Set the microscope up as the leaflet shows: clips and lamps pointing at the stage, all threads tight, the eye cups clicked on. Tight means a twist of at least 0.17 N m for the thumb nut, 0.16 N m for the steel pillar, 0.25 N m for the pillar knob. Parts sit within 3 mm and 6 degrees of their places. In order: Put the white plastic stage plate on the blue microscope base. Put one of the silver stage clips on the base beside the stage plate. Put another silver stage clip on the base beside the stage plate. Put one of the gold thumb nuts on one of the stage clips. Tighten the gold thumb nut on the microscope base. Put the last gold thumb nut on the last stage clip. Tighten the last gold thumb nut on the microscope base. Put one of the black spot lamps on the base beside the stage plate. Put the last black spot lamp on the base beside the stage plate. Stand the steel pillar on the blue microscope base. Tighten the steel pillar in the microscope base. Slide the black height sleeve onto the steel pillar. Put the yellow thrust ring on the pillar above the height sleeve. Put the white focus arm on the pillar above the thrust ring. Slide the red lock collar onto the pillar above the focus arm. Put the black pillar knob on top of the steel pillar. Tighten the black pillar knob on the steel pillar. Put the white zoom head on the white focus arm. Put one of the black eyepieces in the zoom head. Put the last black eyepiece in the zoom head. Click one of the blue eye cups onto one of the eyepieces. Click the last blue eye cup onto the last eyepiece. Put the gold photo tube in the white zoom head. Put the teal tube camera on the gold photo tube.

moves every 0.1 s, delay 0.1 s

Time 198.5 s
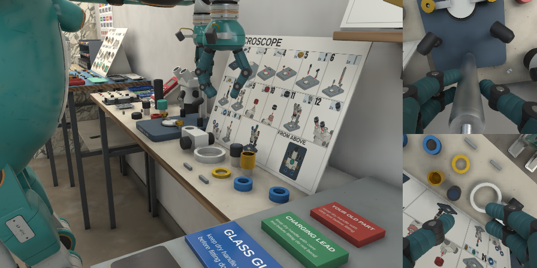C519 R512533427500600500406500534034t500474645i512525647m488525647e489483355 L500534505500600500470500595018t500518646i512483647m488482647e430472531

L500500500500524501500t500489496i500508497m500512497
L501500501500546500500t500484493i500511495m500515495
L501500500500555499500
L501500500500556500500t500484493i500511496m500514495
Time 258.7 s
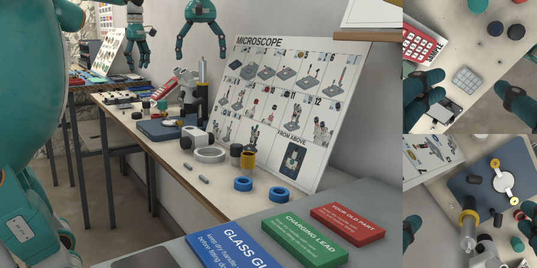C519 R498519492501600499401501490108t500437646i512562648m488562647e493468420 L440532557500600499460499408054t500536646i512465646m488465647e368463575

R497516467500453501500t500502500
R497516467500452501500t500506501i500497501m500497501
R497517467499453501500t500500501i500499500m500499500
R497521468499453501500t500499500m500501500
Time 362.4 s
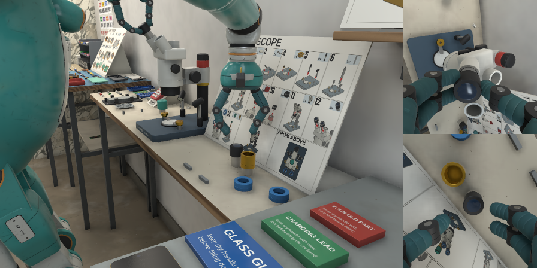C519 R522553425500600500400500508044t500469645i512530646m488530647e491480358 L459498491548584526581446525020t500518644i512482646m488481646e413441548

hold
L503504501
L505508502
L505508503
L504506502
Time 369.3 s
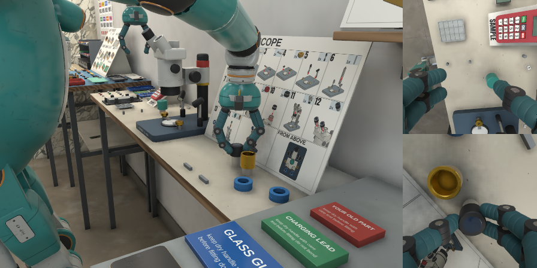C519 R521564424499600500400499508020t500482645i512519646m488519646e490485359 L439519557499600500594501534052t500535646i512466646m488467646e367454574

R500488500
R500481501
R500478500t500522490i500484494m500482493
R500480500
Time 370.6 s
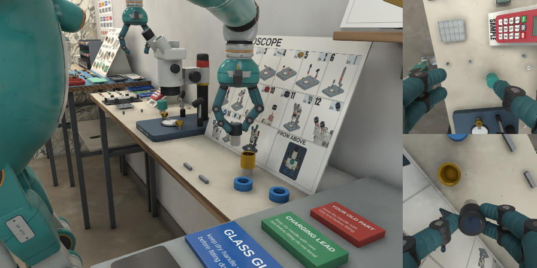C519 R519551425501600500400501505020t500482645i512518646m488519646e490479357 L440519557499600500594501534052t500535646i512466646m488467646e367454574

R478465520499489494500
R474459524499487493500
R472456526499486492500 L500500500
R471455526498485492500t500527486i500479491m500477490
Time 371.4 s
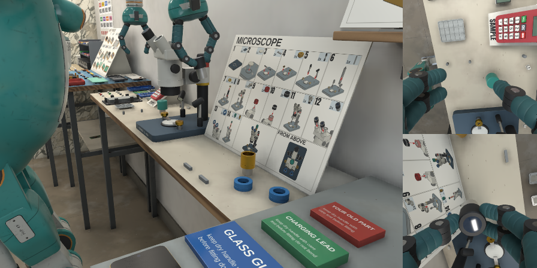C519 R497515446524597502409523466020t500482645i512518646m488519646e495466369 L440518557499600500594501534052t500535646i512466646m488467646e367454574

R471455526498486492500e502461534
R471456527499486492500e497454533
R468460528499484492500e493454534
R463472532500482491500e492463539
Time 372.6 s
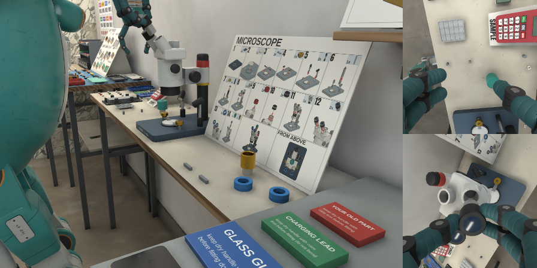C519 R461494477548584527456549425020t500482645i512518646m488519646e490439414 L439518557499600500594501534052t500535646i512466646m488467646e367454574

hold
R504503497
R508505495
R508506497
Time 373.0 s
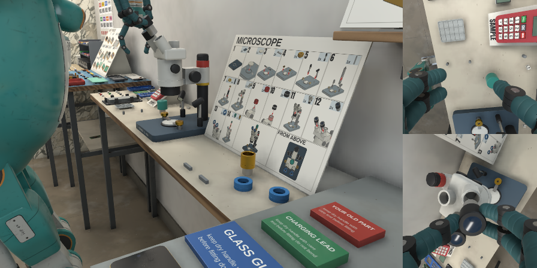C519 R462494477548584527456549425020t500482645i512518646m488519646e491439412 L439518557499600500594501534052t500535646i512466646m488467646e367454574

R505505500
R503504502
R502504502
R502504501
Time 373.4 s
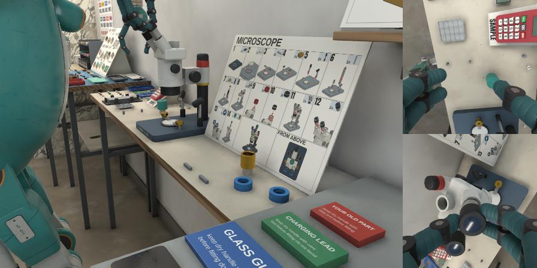C519 R464496477547584527456549425020t500482645i512518646m488519646e492441411 L439518557499600500594501534052t500535646i512466646m488467646e367454574

R503503501
R502502501
hold
hold
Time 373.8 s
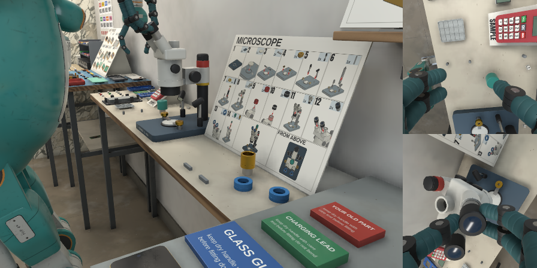C519 R465498477547584527456549425020t500482645i512518646m488519646e492443410 L439518557499600500594501534052t500535646i512466646m488467646e367454574

R503504501
R505508502
R505508502
R504506502
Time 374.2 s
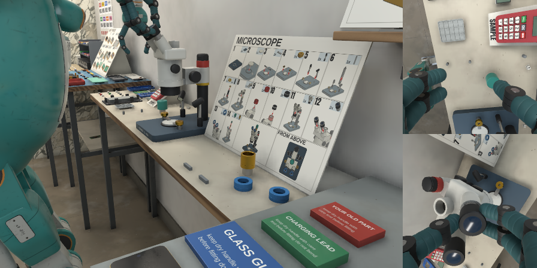C519 R466500478547584527456549425020t500482645i512518646m488519646e493444410 L439518557499600500594501534052t500535646i512466646m488467646e367454574

R503505502
R502504502
R502502501
R501501500
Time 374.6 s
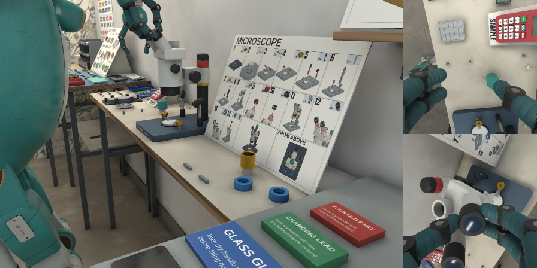C519 R467502479547584527456549425020t500482645i512518646m488519646e493446410 L439518557499600500594501534052t500535646i512466646m488467646e367454574

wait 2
Rt500514495i500488496m500487496
Rt500501500i500499500m500499500
Rt500499500i500501500m500501500
Rt500498500i500503500m500503500
Rt500497500i500504500m500504500
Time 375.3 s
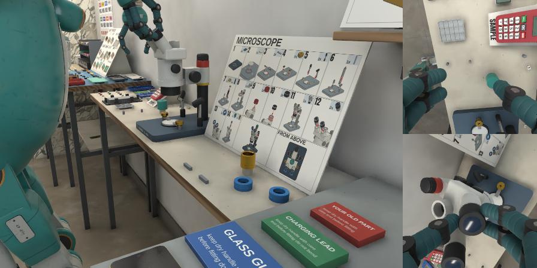C519 R468502479548584527456550425023t500480645i512520647m488521647e493446410 L439518557499600500594501534052t500535646i512466646m488467646e367454574

Rt500492500i500508500m500508500
Rt500489500i500509500m500508500
Rt500492500
hold
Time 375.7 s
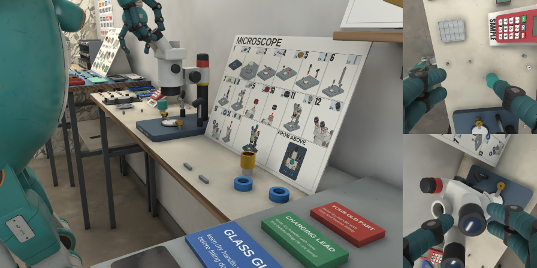C519 R468502479547584527456549425040t500471645i512528647m488528647e493446410 L439518557499600500594501534052t500535646i512466646m488467646e367454574

Ri500501500
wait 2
R495493498
R492487494t500496500i500503500m500503500
R497491485499503502500
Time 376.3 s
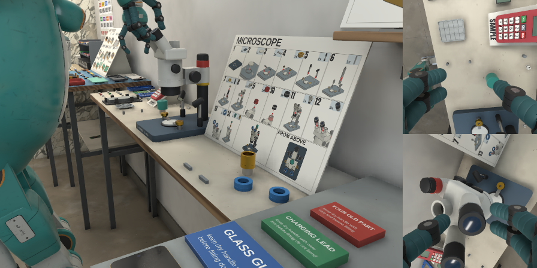C519 R467501478547584527456549425044t500469645i512530647m488530647e493445410 L440519557499600500594501534052t500535646i512466646m488467646e367454574

R506502476498508504500i500503500
R518517467498513506500
R527529461497516508500e509516458
R531534459497516508500e507518453
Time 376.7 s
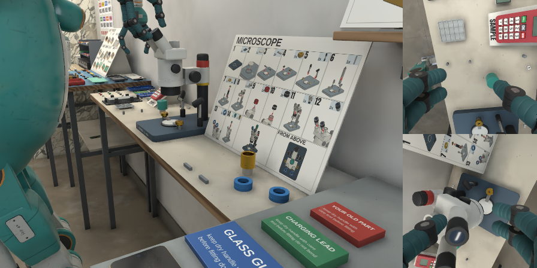C519 R469502468545587520445545430050t500466645i512533646m488533647e495446402 L439518557499600500594501534052t500535646i512466646m488467646e367454574

R531534459498517508500e503520451
R530534459498517508500e499519450
R531534459499517508500e494516450
R531535458499516509500
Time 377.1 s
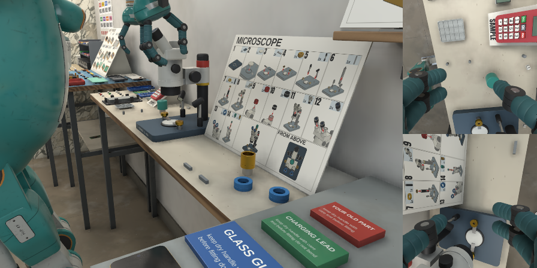C519 R483517450537593507424535445050t500466645i512533646m488533647e497454380 L440518557500600500594500534052t500535646i512466646m488467646e367454574

R531535458500516509500
R531534459500517508500
R531534458501517508500
R530533459502516508500
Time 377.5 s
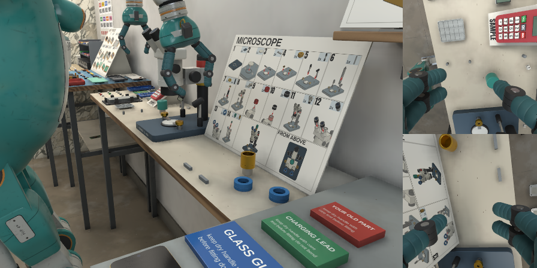C519 R497533431525597498408523467050t500466645i512533646m488533647e492460360 L439518557499600500594501534052t500535646i512466646m488467646e367454574

R531534458502517508500e486503474
R531534458503517508500
R531533459503516507500
R528531462503515507500
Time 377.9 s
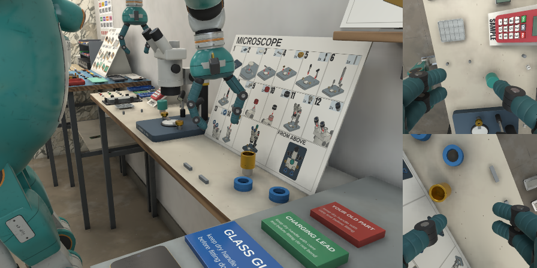C519 R511548413511599497401511492050t500466645i512533646m488533647e485463348 L439518557500600500594500534052t500535646i512466646m488467646e367454573

R524527466503513506500
R518519475502510504500
R512512484501506502500
R505506493501503501500
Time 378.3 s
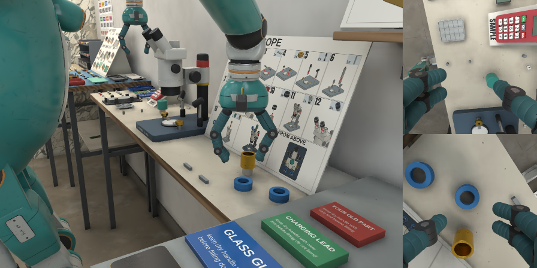C519 R521560399501600499401501512050t500466645i512533646m488533647e483466344 L440518557499600500594501534052t500535646i512466646m488467646e367454574

hold
hold
hold
hold
R499508499
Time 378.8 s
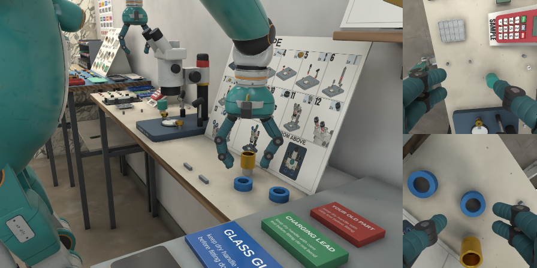C519 R523562397500600500401500515050t500466645i512533646m488533647e483467344 L439518557499600500594501534052t500535646i512466646m488467646e367454574

R498515499499500500500
R498520499
R499520500
R499516500
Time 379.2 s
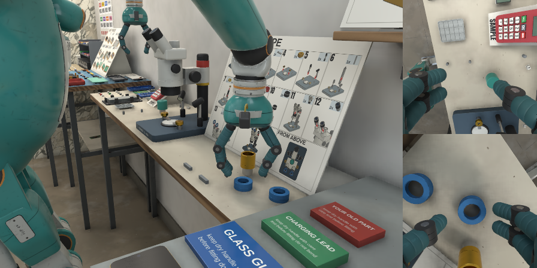C519 R522567397500600499401500515050t500466645i512533646m488533647e484470345 L439518557499600500594501534052t500535646i512466646m488467646e367454573

R500510500
R500504500
hold
R500500500
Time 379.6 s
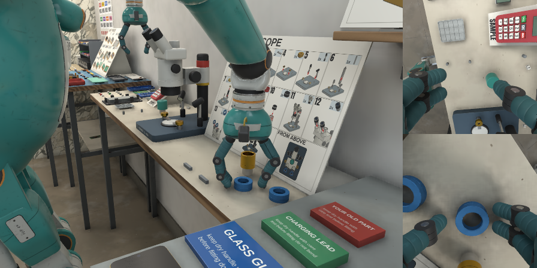C519 R522572397500600500401500515050t500466645i512533646m488533647e485473346 L439518557499600500594501534052t500535646i512466646m488467646e367454573

Rt500504500i500496500m500496500
Ri500495500m500495500
Rt500505500m500495500
Rt500505500i500495500m500495500
Rt500505500i500495500m500495500
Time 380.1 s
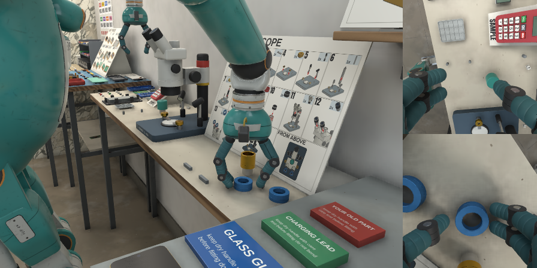C519 R522572397500600500401500515043t500469645i512529647m488529647e485473346 L439518557499600500594501534052t500535646i512466646m488467646e367454573

Rt500505500i500495500m500495500
Rt500504500i500495500m500495500
Rt500504500i500495500m500495500
Rt500499500i500495500m500494500
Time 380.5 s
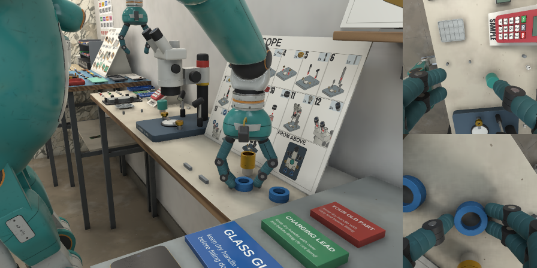C519 R522572397500600500401500515032t500475645i512524647m488524647e485473346 L439518557499600500594501534052t500535646i512466646m488467646e367454573

Rt500506499i500496499m500495499
Rt500518494i500488496m500487496
Rt500529487i500481492m500481491
Rt500531485i500479491m500478490
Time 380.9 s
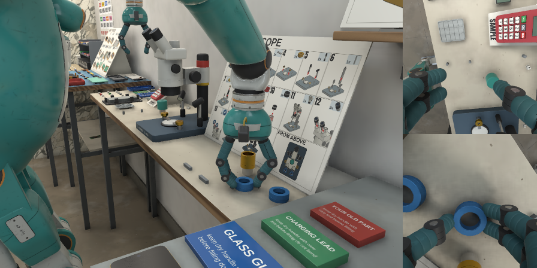C519 R522572397500600500401500515028t500476645i512521646m488521647e485473346 L439518557499600500594501534052t500535646i512466646m488467646e367454573

Rt500530486i500477491m500476490
Ri500476491
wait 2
R500495500
R500488500
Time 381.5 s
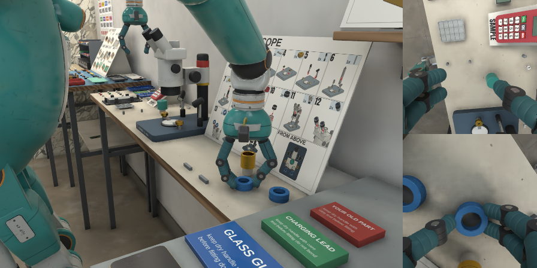C519 R522572397500600500401500515026t500478644i512521646m488521646e485473346 L439518557499600500594501534052t500535646i512466646m488467646e367454573

R500481500
R500477500e498485496
R500481500
R500487501
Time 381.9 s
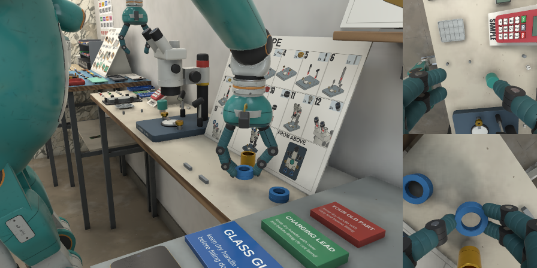C519 R522564396500600499401500515026t500478644i512521646m488521646e484468344 L439518557499600500594500534052t500535646i512466646m488467646e367454574

R501492500
hold
hold
hold
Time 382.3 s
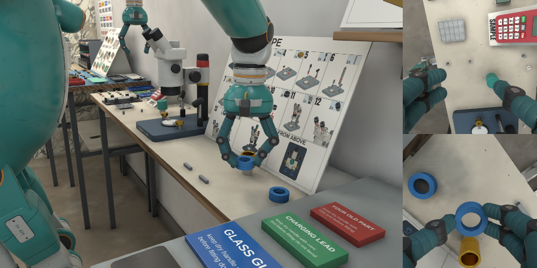C519 R522561396500600499401500515026t500478644i512521646m488521646e483466344 L439518557499600500594501534052t500535646i512466646m488467646e367454574

R496494506499494501500
R491486513498487502500
R485476522497479503500
R480467529496472504500
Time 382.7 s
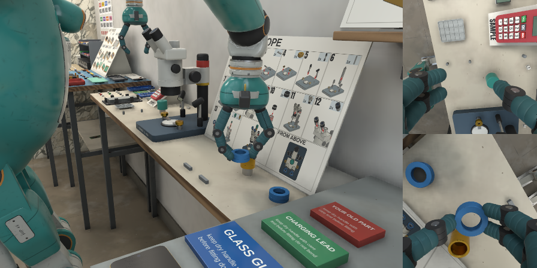C519 R519557400498600497400498501026t500478644i512521646m488521646e484465344 L440518557499600500594501534052t500535646i512466646m488467646e367454574

R476462534495468504500
R474460537494465505500
R474459537493464505500e515488529
R474459537493464503500
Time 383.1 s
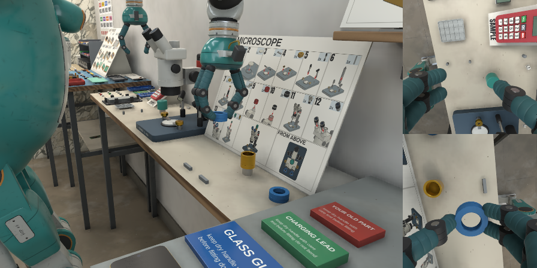C519 R508539415496599487412491453026t500478644i512521646m488521646e488462352 L439518557499600500594501534052t500535646i512466646m488467646e367454574

R473458537493464502500
R472459537492464501500
R473459537493464500500
R473459537493464500500e507479546
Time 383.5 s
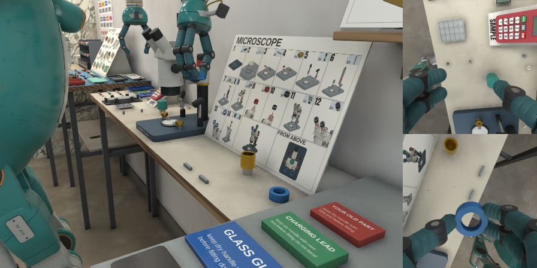C519 R496521431506597476451482415026t500478644i512521646m488521646e494456368 L439519557499600500594501534052t500535646i512466646m488467646e367454574

R472459536493465499500e501467548
R472459536494464497500e493455548
R472460537494463496500e487452546
R471462537495463495500e482456543
